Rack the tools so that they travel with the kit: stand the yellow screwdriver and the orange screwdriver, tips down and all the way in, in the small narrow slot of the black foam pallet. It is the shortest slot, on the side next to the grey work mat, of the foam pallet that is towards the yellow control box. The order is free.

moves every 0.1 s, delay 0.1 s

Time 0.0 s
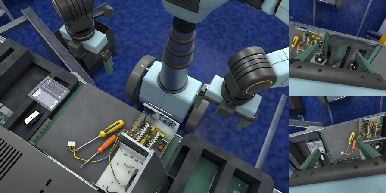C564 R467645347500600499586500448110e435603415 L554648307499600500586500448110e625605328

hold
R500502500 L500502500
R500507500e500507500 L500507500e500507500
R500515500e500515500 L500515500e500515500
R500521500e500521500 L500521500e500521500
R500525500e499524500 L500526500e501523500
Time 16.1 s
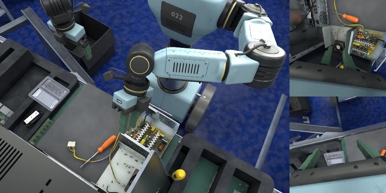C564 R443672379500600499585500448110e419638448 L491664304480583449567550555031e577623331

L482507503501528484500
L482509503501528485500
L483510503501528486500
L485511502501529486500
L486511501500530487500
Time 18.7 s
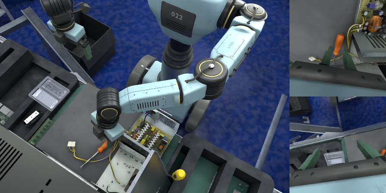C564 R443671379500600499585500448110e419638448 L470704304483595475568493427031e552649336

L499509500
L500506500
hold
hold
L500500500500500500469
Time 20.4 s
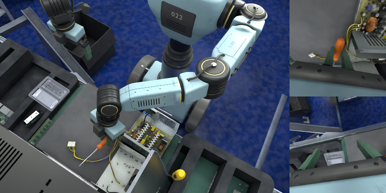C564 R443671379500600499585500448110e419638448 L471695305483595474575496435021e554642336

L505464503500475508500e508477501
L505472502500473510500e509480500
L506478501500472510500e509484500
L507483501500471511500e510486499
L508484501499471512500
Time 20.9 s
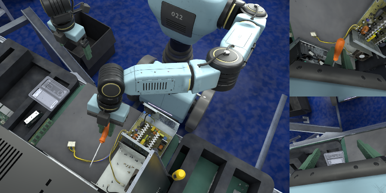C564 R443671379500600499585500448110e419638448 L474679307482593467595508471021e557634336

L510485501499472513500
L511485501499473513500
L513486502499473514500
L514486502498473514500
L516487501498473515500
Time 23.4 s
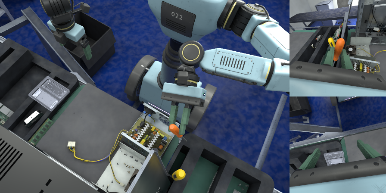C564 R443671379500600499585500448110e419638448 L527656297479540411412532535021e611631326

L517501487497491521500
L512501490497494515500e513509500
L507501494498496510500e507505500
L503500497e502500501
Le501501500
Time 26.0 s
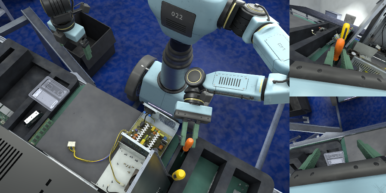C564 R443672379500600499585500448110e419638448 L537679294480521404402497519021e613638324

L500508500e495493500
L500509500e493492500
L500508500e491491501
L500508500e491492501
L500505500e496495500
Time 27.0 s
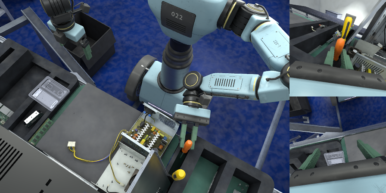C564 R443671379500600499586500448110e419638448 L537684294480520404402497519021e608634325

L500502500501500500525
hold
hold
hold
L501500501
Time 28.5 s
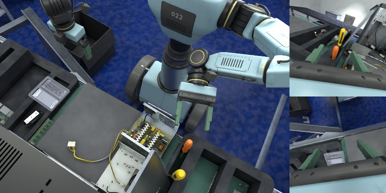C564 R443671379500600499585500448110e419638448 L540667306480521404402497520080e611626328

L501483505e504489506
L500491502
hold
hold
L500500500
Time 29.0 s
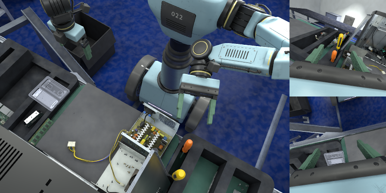C564 R443672379500600499585500448110e419638448 L540661308480521404402497520080e614621331

hold
hold
hold
hold
hold
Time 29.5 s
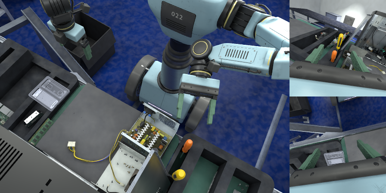C564 R443671379500600499585500448110e419638448 L540661308480521404402497520080e614621331

hold
hold
hold
hold
hold
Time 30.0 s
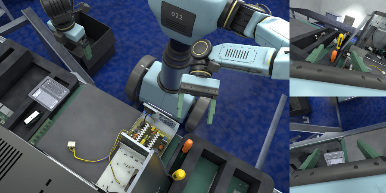C564 R443671379500600499585500448110e419638448 L540661308480521404402497520080e613621331

done
